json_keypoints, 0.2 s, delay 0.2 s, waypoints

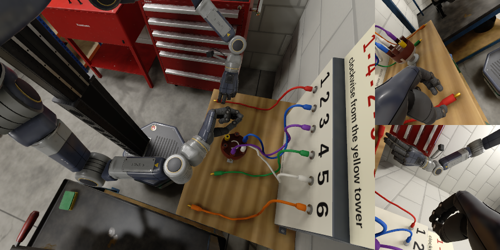R 557 -4 1076, 87 48 -11, -47 87 13, 0, tips 15 46 121, 25 53 125, 5 50 125, -10 41 60, -21 40 55. L 468 216 848, -9 -1 -100, -9 100 0, 27, tips 15 -26 124, 24 -68 125, 7 -68 125, -10 -40 66, -21 -39 59. Base. Camera 546 -274 1586, -24 37 -90, 95 30 -13
{"right": {"points": [453.1, -62.2, 1088.8, 562.2, -13.2, 1074.6, 552.8, 4.3, 1077.2], "thumb": [15.2, 45.6, 121.3], "index": [24.5, 52.7, 125.3], "middle": [5.0, 50.2, 125.3], "ring": [-10.2, 41.5, 60.2], "little": [-21.3, 40.1, 54.5]}, "left": {"points": [478.7, 217.1, 967.5, 466.0, 239.7, 848.0, 470.2, 192.4, 848.0], "thumb": [14.8, -25.6, 124.5], "index": [23.5, -68.2, 125.0], "middle": [6.6, -68.0, 125.1], "ring": [-10.1, -40.2, 66.3], "little": [-21.0, -39.4, 59.5]}, "base": [0.0, 0.0, 0.000]}

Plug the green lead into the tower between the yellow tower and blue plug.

{"right": {"points": [453.0, -62.7, 1090.0, 562.0, -13.7, 1075.8, 552.7, 3.8, 1078.4], "thumb": [13.8, 45.2, 122.4], "index": [24.6, 52.9, 125.8], "middle": [4.0, 50.2, 125.3], "ring": [-10.3, 41.4, 60.1], "little": [-20.7, 40.2, 54.7]}, "left": {"points": [478.0, 217.0, 968.9, 466.1, 240.0, 849.3, 470.2, 192.5, 849.2], "thumb": [14.8, -25.4, 125.1], "index": [23.6, -68.2, 125.1], "middle": [5.9, -68.6, 125.1], "little": [-20.6, -39.5, 59.6]}, "base": [0.5, 0.1, 0.000]}
